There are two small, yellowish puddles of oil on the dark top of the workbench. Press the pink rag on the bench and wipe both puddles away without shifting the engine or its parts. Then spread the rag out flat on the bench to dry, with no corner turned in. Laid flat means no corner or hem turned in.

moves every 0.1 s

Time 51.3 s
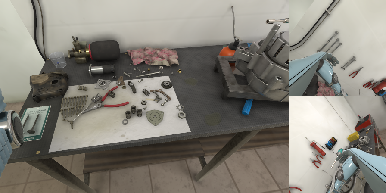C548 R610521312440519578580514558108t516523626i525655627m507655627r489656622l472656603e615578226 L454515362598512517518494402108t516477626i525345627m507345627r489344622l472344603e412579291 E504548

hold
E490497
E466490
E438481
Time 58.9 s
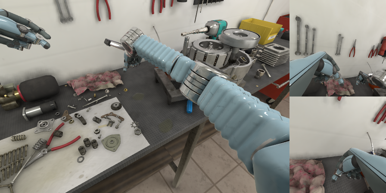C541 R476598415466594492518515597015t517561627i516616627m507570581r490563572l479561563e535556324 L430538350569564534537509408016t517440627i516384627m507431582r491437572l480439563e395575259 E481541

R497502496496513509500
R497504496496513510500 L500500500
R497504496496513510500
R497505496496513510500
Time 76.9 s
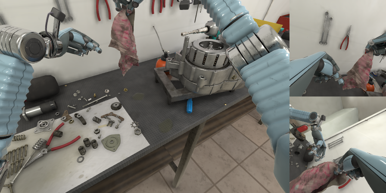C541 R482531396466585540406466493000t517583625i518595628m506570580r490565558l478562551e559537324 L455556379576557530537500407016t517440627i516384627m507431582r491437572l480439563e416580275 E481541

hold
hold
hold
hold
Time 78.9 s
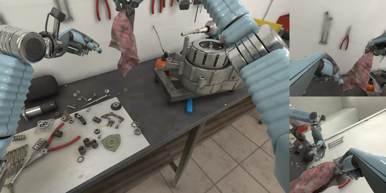C541 R482531396466585540406466493000t517583625i518595628m506570580r490565558l478562551e559537324 L455556379576557530537500407016t517440627i516384627m507431582r491437572l480439563e416580275 E481541

hold
hold
hold
L502500502500501500500t499496499i500503500
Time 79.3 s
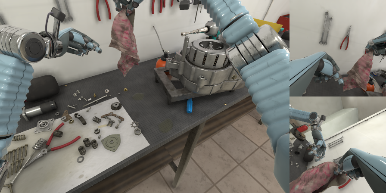C541 R482531396466585540406466493000t517583625i518595628m506570580r490565558l478562551e559537324 L455556379576557530537500407016t517440627i516384627m507431582r491437572l480439563e416580275 E481541

L504499505500503500500
L508499509500506500500t499500500i500501500
L511499512500508500500t499498500i500503500m500501498r500500498l500500498
L513498513500508500500t499500500i500501500m501500500r500500499l501500500
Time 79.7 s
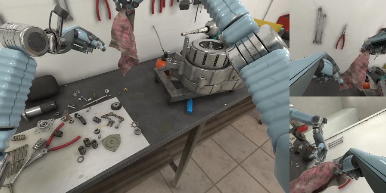C541 R482531396466585540406466493000t517583625i518595628m506570580r490565558l478562551e559537324 L459555383579558522527500404012t517438627i516387627m506431581r491437571l479439562e417576278 E481541

L515498513501507500500t499497500i500503500m501501498r500500498l501500499
L516499511501505500500m501501496r500500497l501500497
L514500509500503500500t499498500m500501496r500500496
L513499506t499499499i500498500m500500501r500500502l500500501
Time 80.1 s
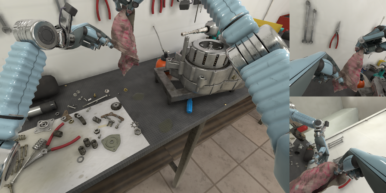C541 R482531396466585540406466493000t517583625i518595628m506570580r490565558l478562551e559537324 L466555388580557516520500402009t517436627i516389627m507431581r491437568l479439559e421573282 E481541

L511500504m500500501r500500503
L507500502
L504499501l501500501
L502499500t499500500
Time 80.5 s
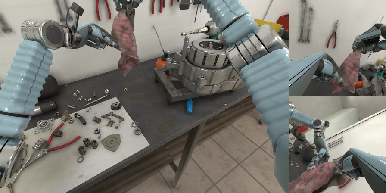C541 R482531396466585540406466493000t517583625i518595628m506570580r490565558l478562551e559537324 L469555389580558517520500402010t517435627i516387627m507430581r491437571l479439562e423572283 E481541

hold
hold
hold
hold
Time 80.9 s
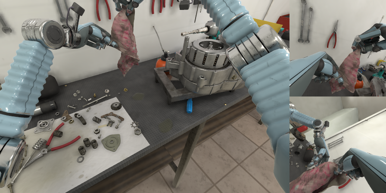C541 R482531396466585540406466493000t517583625i518595628m506570580r490565558l478562551e559537324 L469555389580558517520500402011t517436627i516387627m507430582r491437571l479439563e423572283 E481541

hold
hold
hold
hold
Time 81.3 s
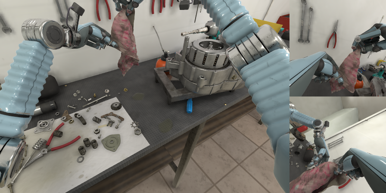C541 R482531396466585540406466493000t517583625i518595628m506570580r490565558l478562551e559537324 L469555389580557517520500402011t517436627i516387627m507430582r491437571l479439563e423572283 E481541

hold
L500499499
Lt500495500i500505500
hold
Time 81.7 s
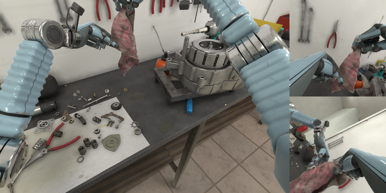C541 R482531396466585540406466493000t517583625i518595628m506570580r490565558l478562551e559537324 L469555389580558517520500402008t517434627i516389627m507430582r491437571l479439563e423572283 E481541

Lt500496501i500505500
Lt500495500i500505500m499500500
Lt499495499i500505500
Li500505500
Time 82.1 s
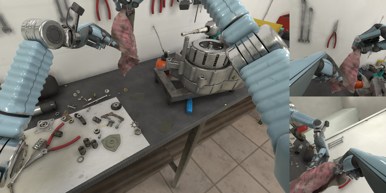C541 R482531396466585540406466493000t517583625i518595628m506570580r490565558l478562551e559537324 L469555389580558517520500402001t517429627i516393627m506430581r491437571l479439563e423572283 E481541

Li500505500
hold
Li500505500m500500501
Lt500499501i500501500
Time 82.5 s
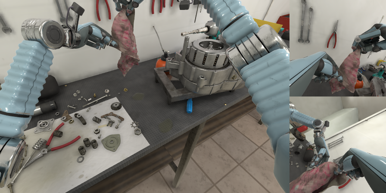C541 R482531396466585540406466493000t517583625i518595628m506570580r490565558l478562551e559537324 L469555389580558517520500402000t517429627i517395628m506431581r491437571l479439563e423572283 E481541

Lt500500501i500502499m500500499r499500498l501500498
Lt500502501i500503500m500500501r499500500l501500500
Lt499499499i500505500
Lt499493498
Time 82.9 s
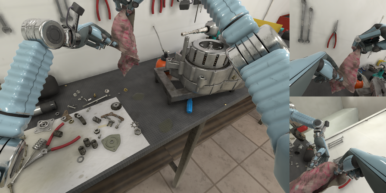C541 R482531396466585540406466493000t517583625i518595628m506570580r490565558l478562551e559537324 L469555389580558517520500402000t518427627i517396628m506432581r490437571l479440562e423572283 E481541

Lt499492499i500505500
Li500505500
Lt499499500i500505500
Lt499498500i501506500
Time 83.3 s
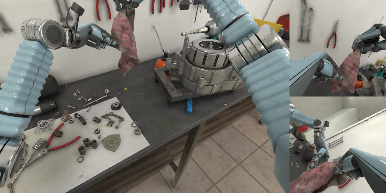C541 R482531396466585540406466493000t517583625i518595628m506570580r490565558l478562551e559537324 L469555389580558517520500402000t518423627i517398628m506431581r490437572l479440562e423572283 E481541

Lt499493498
Li501506500
Li501506500m499500500
Lt499499499i500502499
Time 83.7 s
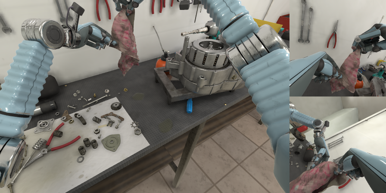C541 R482531396466585540406466493000t517583625i518595628m506570580r490565558l478562551e559537324 L469555389580558517520500402000t518419626i518402628m506430581r490437572l479440562e423572283 E481541

Lt499493498i501509497m500501498r500500498l501500498
Lt500486495i502516494m500501496r500500496l501500496
Lt501481492i504522491m501501496
Lm501501496r500500496l501500496
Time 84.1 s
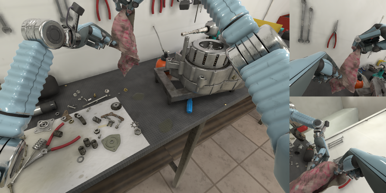C541 R482531396466585540406466493000t517583625i518595628m506570580r490565558l478562551e559537324 L469555389580558517520500402000t517418626i517403627m506430580r491438568l479439559e423572283 E481541

Lr500500496l501500497
Lt501480491i505524491m501501496r500500496l501500497
Lt501480490r500500496l500500497
Li505525491r499500496l500500497
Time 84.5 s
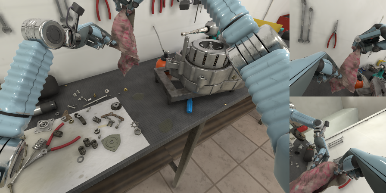C541 R482531396466585540406466493000t517583625i518595628m506570580r490565558l478562551e559537324 L469555389580558517520500402000t517418625i517403628m506431580r491438563l479439555e423572283 E481541

Lr499500496l500500497
Lt502480491m499497507r498500506
Lm498497507r498500506
Lm499497507r498500506
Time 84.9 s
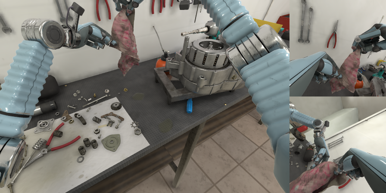C541 R482531396466585540406466493000t517583625i518595628m506570580r490565558l478562551e559537324 L469555389580558517520500402000t518418625i518403628m505431584r489439566l478439553e423572283 E481541

Lm499496507r498499507
Lm500496507r498499507
Lm500496507r498499507
Lm500496507r499498507
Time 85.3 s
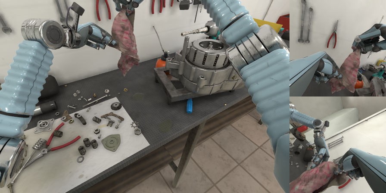C541 R482531396466585540406466493000t517583625i518595628m506570580r490565558l478562551e559537324 L469555389580558517520500402000t518418625i518403628m506430588r488439573l478439554e423572283 E481541

Lm500496507r499498507
Lm499496507r500497507
Lm499495507r500497507
Lm499495507r500497507
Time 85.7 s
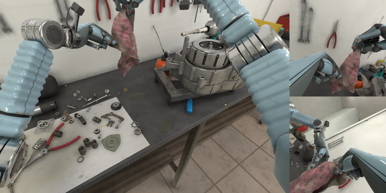C541 R482531396466585540406466493000t517583625i518595628m506570580r490565558l478562551e559537324 L469555389580558517520500402000t518418625i518403628m505430592r488437583l478439553e423572283 E481541

Lm500495507r500496507
Lm500495507r500496507
R500500500500501500500 L500499500m500495507r500495507
R502500502499503501500 L500497500501500502500m499494507r500495507
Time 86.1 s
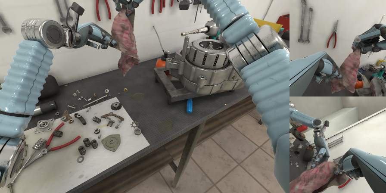C541 R482531396467585541406466495000t517583625i518595628m506570580r490565558l478562551e559538324 L469555389580558517520500402000t518418625i518403628m506428596r488432592l479439553e423572283 E481541

R504500504498506502500 L501494501502500505500m499494507r500495506
R507501506498509503500 L501492502504500507500m500494507r501494506
R508501508497512503500e517504495 L502489503505500509500m500494507r501494506
R510502510496515503500e520501494 L502487504505499511500m500494507r500494506
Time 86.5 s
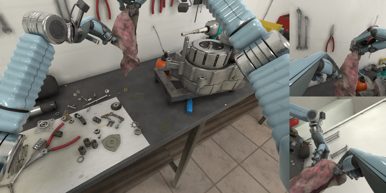C541 R485532400470586542408462511000t517583625i518595628m506570580r490565558l478562551e565540322 L469551390572566521520509402000t518418625i518403628m506426601r489424600l479439553e423569284 E481541

R510501510496515504500 L502486504505499511500m500493507r500493506
R510502510496515505500 L502487504506500512500r500493506
R510502510497516505500 L502487505506500512500m500493506r500493505
R510502510497516504500 L502487504506499511500m499493506r500492505
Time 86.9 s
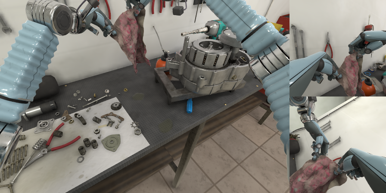C541 R490533405474586543417457535000t517583625i518595628m506570580r490565558l478562551e572541320 L470546393559576527518521404000t518418625i518403628m506424604r488416607l479439553e423564287 E481541

R509502510497516504500 L502489504506499512500m499493506r500492505
R508503509498516505500 L503491506506498512500m500493506r500492505
R507503509499516505500 L503494507506497511500m501492506r500491504
R506503509499516505500 L504495507506497511500m501492506r500491504
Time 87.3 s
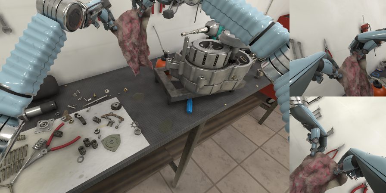C541 R494535409479586547431453556000t517583625i518595628m506570580r490565558l478562551e577539317 L470543396544582537517533407000t519417625i519402628m505418610r488406613l479439553e425560289 E481541

R504503508499516505500 L504496508506497512500m501492506r501491504
R504504508499516505500 L505497508506497512500m500492506r501490503
R505503509500516505500 L505497508506497511500m500491505r500490503
R506503509500516505500 L504497508506497511500m500491505r500490502
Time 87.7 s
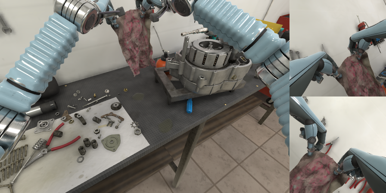C541 R496536414484585550450449571000t517583625i518595628m506570580r490565558l478562551e576542318 L471542401527585546514544411000t518417625i518402628m505412615r489394617l479439553e428558290 E481541

R505503508500516505500 L504497507506497511500m500491505r500490502
R504502508500515504500 L504497506506497510500m500491505r500490502
R503502506500512503500 L503498505504498508500m500491505r500489501
R502501504500508502500e493502503 L502499504503499505500m501490504r500489501
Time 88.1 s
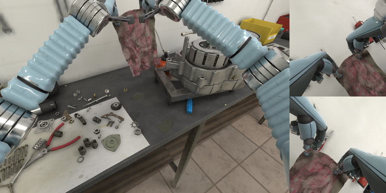C541 R498537417489584552469447579000t517583625i518595628m506570580r490565558l478562551e571547320 L472541404513584553510552415000t518417625i518402628m505406619r489381619l479439553e431557292 E481541

R502501502500505501500 L501499502502499503500m501490504r500489500
Lm501490504r500489500
Lm501490504r500489499
Lm501490504r500491500
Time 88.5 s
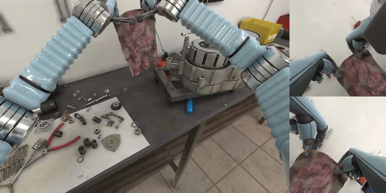C541 R499537417490584553471447580000t517583625i518595628m506570580r490565558l478562551e571547320 L472540404511584554510553416000t518417625i518402628m505402620r489367619l479439553e432556292 E481541

Lm501490504r500493500
Lm501490504r500495501
Lm501490503r500496501
Lr500496501
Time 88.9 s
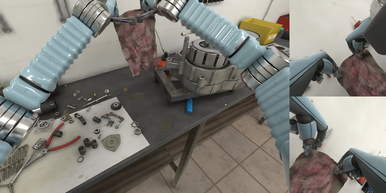C541 R499537417490584553471447580000t517583625i518595628m506570580r490565558l478562551e571547320 L472540404511584554510553416000t517417625i518402628m505400621r489361620l479439553e432556292 E481541

Lm501490503r500496501
Lr500496501
Lr500496501
Lr500496501
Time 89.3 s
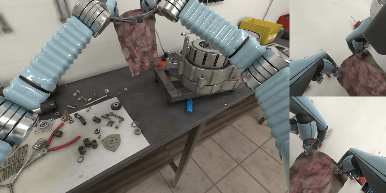C541 R499537417490584553471447580000t517583625i518595628m506570580r490565558l478562551e571547320 L472540404511584554510553416000t517417625i518402628m505400621r489355622l479439553e432556292 E481541

Lr500496501
Lr500496500
Lr500496500
Lr500496500
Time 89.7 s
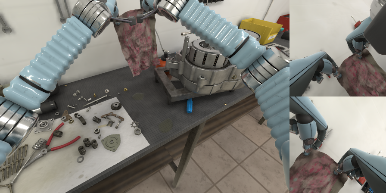C541 R499537417490584553471447580000t517583625i518595628m506570580r490565558l478562551e571547320 L472540404511584554510553416000t517417625i518402628m505400621r489351622l479439553e432556292 E481541

Lr500496500
hold
Lm501492503
Lm501490503
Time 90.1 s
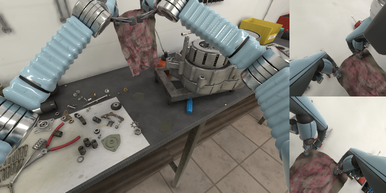C541 R499537417490584553471447580000t517583625i518595628m506570580r490565558l478562551e571547320 L472540404511584554510553416000t517417625i518402628m505400621r489347622l479439553e432556292 E481541

hold
hold
hold
hold
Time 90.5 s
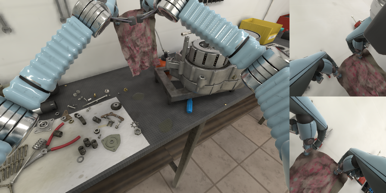C541 R499537417490584553471447580000t517583625i518595628m506570580r490565558l478562551e571547320 L472540404511584554510553416000t517417625i518402628m505400621r489347622l479439553e432556292 E481541

hold
hold
hold
hold
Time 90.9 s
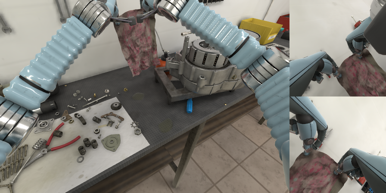C541 R499537417490584553471447580000t517583625i518595628m506570580r490565558l478562551e571547320 L472540404511584554510553416000t517417625i518402628m505400621r489347622l479439553e432556292 E481541

Lm501492503
Lm501490503
hold
hold
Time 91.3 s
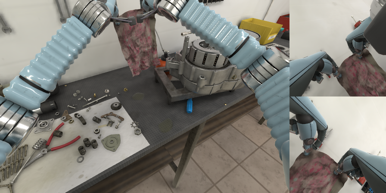C541 R499537417490584553471447580000t517583625i518595628m506570580r490565558l478562551e571547320 L472540404511584554510553416000t517417625i518402628m505400621r489347622l479439553e432556292 E481541

Lm500490503
hold
hold
hold
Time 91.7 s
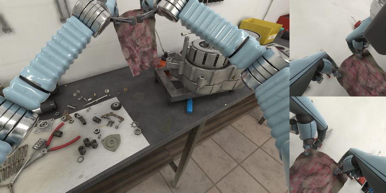C541 R499537417490584553471447580000t517583625i518595628m506570580r490565558l478562551e571547320 L472540404511584554510553416000t517417625i518402628m505400621r489347622l479439553e432556292 E481541

Lm500490503
hold
hold
Lm501509495
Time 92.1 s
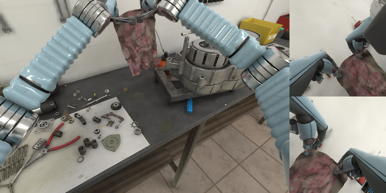C541 R499537417490584553471447580000t517583625i518595628m506570580r490565558l478562551e571547320 L472540404511584554510553416000t517417625i518402628m505399621r489347622l479439553e432556292 E481541

hold
hold
Lm500509495
Lm500509495
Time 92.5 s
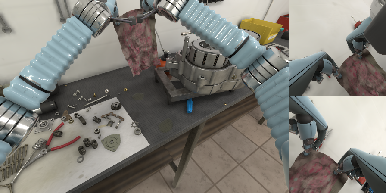C541 R499537417490584553471447580000t517583625i518595628m506570580r490565558l478562551e571547320 L472540404511584554510553416000t517418625i518404629m505404617r489347622l479439553e432556292 E481541

Lm500509495
Lm500509495
Lm500508495
Lm501508494
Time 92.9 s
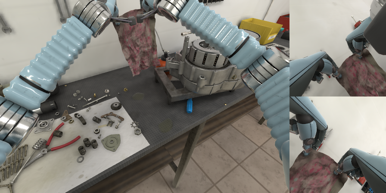C541 R499537417490584553471447580000t517583625i518595628m506570580r490565558l478562551e571547320 L472540404511584554510553416000t517418625i517403629m505413612r489347622l479439553e432556292 E481541

Lm502507494
Lm502507494
Lm501507494
Lm501507494
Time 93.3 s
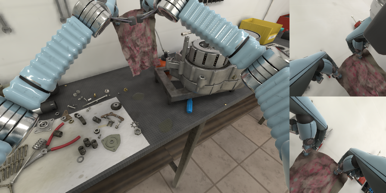C541 R499537417490584553471447580000t517583625i518595628m506570580r490565558l478562551e571547320 L472540404511584554510553416000t517418625i517403629m506417608r489347622l479439553e432556292 E481541

Lm501507494
Lm500507494
Lm500507494
R499502500 L500501500500501500500m500507493
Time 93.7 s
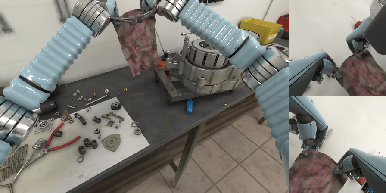C541 R499537417490584553471447580000t517583625i518595628m506570580r490565558l478562551e571547320 L472540404511583554510553416000t517418625i518403629m506420606r489347622l479439553e432556292 E481541

R499505501500498501500 L499503501500502499500
R499510502499497502500 L497505502500504497500
R500512503499496502500 L497506503501505496500m500506493
R499512502499495502500 L497506502501505496500
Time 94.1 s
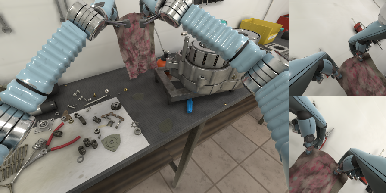C541 R498541418486585551469447579000t517583625i518595628m506570580r490565558l478562551e571549319 L472542405517583553507553416000t517418625i518403629m506421605r489347622l479439553e430558291 E481541

R499510502499496502500 L498505501500504496500m500506493
R500505501 L499502501500503497500
Lm500506493
L499500499
